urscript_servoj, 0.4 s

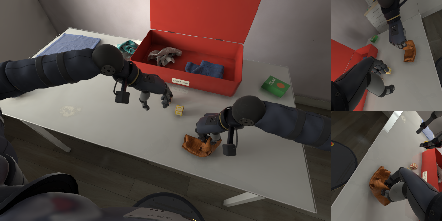R joints 68 40 -88 122 65 -68 3, 388 -70 72, 1 -28 -96, 20 94 -27, 4, tips 16 34 125, 20 55 126, 3 52 126, -13 47 122, -27 49 109. L joints 67 61 -73 127 77 -58 4, 427 136 161, 0 1 -100, -48 88 0, 44, tips 15 -17 124, 21 -77 125, 4 -76 125, -13 -77 121, -28 -79 109. Torso joints 639. Base. Head 15 55. Camera 120 19 600, 55 15 -82, 26 -97 0
servoj([1.1881, 0.6951, -1.5283, 2.1249, 1.1324, -1.1837, 0.0502]) # right
rq_move(243) # right
set_thumb([0.016, 0.034, 0.125]) # right
set_index([0.020, 0.055, 0.126]) # right
set_middle([0.003, 0.052, 0.126]) # right
set_ring([-0.013, 0.047, 0.122]) # right
set_little([-0.027, 0.049, 0.109]) # right
servoj([1.1758, 1.0571, -1.2679, 2.2140, 1.3495, -1.0085, 0.0639]) # left
rq_move(139) # left
set_thumb([0.015, -0.017, 0.124]) # left
set_index([0.021, -0.077, 0.125]) # left
set_middle([0.004, -0.076, 0.125]) # left
set_ring([-0.013, -0.077, 0.121]) # left
set_little([-0.028, -0.079, 0.109]) # left
set_torso([0.639])
set_base([0.000, 0.000, 0.0000])
set_head([0.2604, 0.9613])

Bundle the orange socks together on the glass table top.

servoj([1.2255, 0.5944, -1.5528, 2.0643, 1.1713, -1.2710, 0.0205]) # right
rq_move(255) # right
set_thumb([0.017, 0.061, 0.115]) # right
set_index([0.020, 0.042, 0.121]) # right
set_middle([0.005, 0.043, 0.122]) # right
rq_move(138) # left
set_ring([-0.013, -0.077, 0.122]) # left
set_base([0.000, 0.000, -0.0001])
